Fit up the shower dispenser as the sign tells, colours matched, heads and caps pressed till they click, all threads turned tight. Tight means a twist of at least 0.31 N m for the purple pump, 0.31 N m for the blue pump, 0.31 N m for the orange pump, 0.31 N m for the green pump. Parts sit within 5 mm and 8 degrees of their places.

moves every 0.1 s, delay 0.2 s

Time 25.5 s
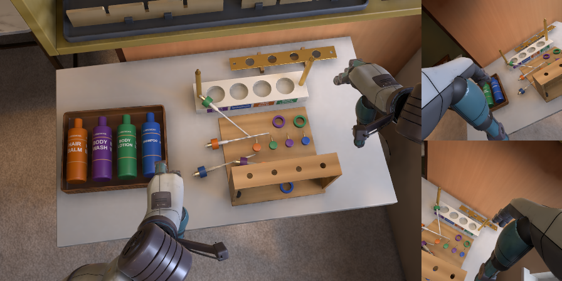C570 R578694341500600500486501599119t521486652i530630654m506630655e687681290 L485707291500600500514500401119t521514652i530370654m506370654e413710200

hold
R500501500t500503501i500497501m500496500 L500501502500501500500t500497501i500503501m500504500
R500503501t500507501i500493501m500493500 L501502505501502500500t500493501i500507501m500507500
R500506502501500500500t500510501i500490501m500490500 L502504511503505499500t500490501i500510501m500510500
R499510503502500500500t500510500i500490500m500490500 L504506518504509499500t500490500i500510500m500510500
R499514503503500500500t500510500i500491500m500489500 L505509524505512499500t500490500i500509500m500511500
R499519505503500501500t500510500i500490500m500489500 L506512528506514499500t500490500i500510500m500511500
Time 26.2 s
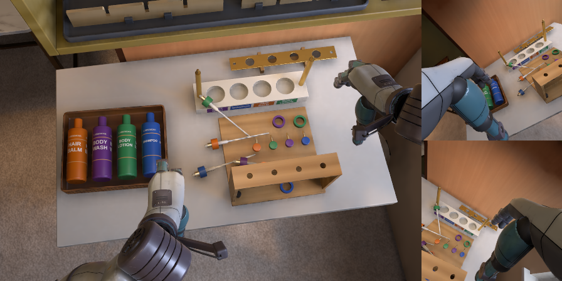C570 R578695341500600500486500599108t521494653i530622655m506623654e687682290 L485707293500600502511502401108t522506653i530378655m506377654e413710200

R499523506504500501500t500511500i500490500m500489500 L507514529507514498500t500489500i500510500m500511500
R499524507505500501500t500511500i500490500m500490500 L507514529507514498500t500489500i500510500m500510500
R498525506505500501500t500511500i500490500m500490500e507511500 L507515529507514498500t500489500i500510500m500510500
R498526506505500501500t500510500i500490500m500489500 L507516529507515498500t500489500i500511500m500511500e500508502
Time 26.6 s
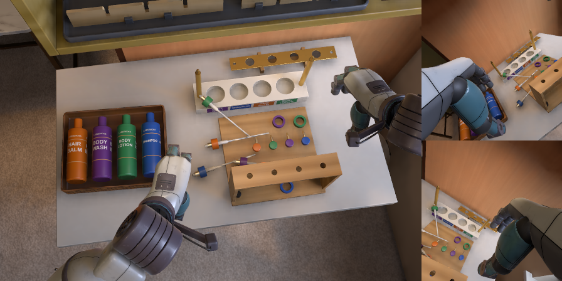C570 R577703344499600506486494599078t521509653i530607655m506607654e689688291 L488712306503599510491510401078t522492653i530393655m506393654e413715202

R499526506506500501500t500499500i500500499m500499500 L507518528507515498500t500501500i500500499m500501500
R499526506506500501500t500508499i500494499m500497499 L507518527507514498500t500492499i500506499m500503499
R499525507505500501500t500499500i500497500m500498500 L506518526507514498500t500501500i500503500m500502500
R499523506504500501500t500503500i500495500m500495500 L504517525507514498500t500497500i500505500m500505500
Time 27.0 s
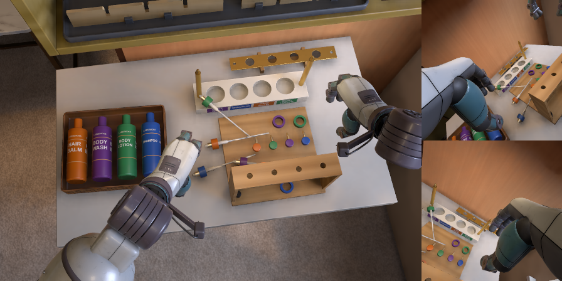C570 R577714346498599513486487598062t521516653i530599654m506599655e692693291 L491719317508598517471519406062t522483653i530401654m506401654e413719204

R499520505503500501500t500501500i500499500m500500501 L502516523506514498500t500497500m500501500
R499516504503500500500t501517498i500490499m500496499 L502515521506513498500t501481498i500511499m500504499
R499511503502500500500t500501500i500499500m500498500e501503500 L502512516505510498500t499500500i500501500m500501500
R499507502t500501500i500499500 L501508511503506499500t500499500i500501500m500501500e501504504
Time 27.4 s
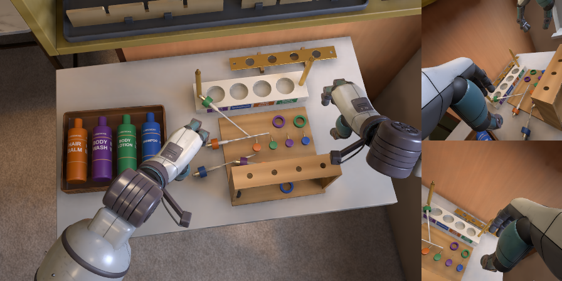C570 R576723349497598518486481597053t522521653i530594654m506595655e693698291 L493725328514596523454527416052t522478653i530407654m506405654e413723207

R499503500501500500500t499495501i500504501 L500504505501503500500t499507501i500495501m500500501e500501501
R500501500 L500500502501502500500e500498500
hold
Rt500499500 L500500500
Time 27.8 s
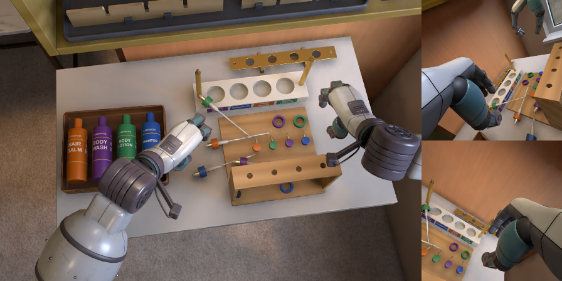C570 R576725350497598520486479597048t521524653i530592655m506593654e694698291 L493728332517595525447530421048t521476653i530408655m506407654e414724208

hold
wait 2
B501502500
B504506500
B509511500
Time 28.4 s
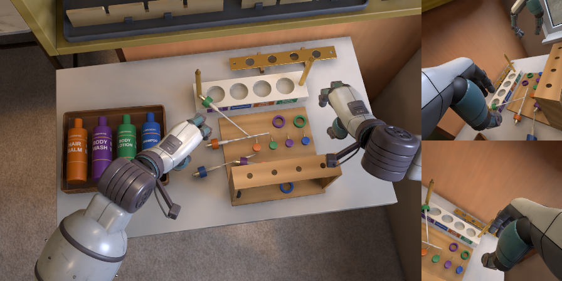C570 R576725350497598521486479597050t521523653i530593655m506593654e693698291 L493728332517595526447531421049t521477653i530407655m506407655e413724208

B515517499
B519523499
B523529499
B526533499
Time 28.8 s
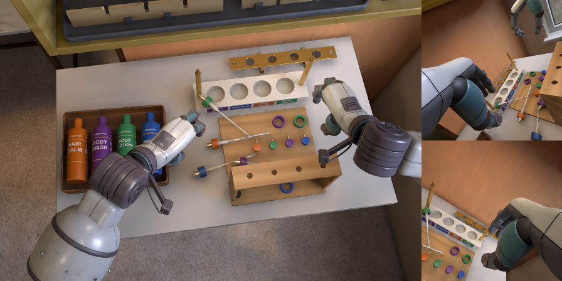C570 R571725353497598521486479597050t521523653i530593655m506593654e689698294 L488728335517595526447531421049t521477653i530407655m506407655e409724210

B528535499
B529537499
B530538499
B531539498
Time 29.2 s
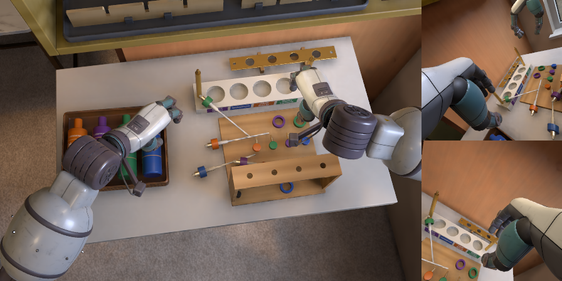C570 R554725363497598521487479597050t521523653i530593655m506593654e672698304 L472728345517595526447531421049t521477653i530407655m506407655e391724221

B531538498
R500500500 B529536498
B526533499
B523529499
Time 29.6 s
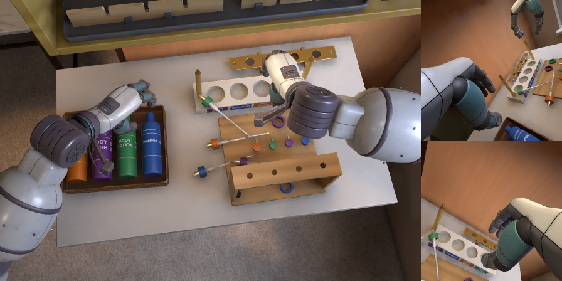C570 R540725372498598521487479597050t521523653i530593655m506593654e659698311 L457728355517595526446531422049t521477653i530407655m506407655e379724230

B520525499
B516520499
B511514500
B506508500
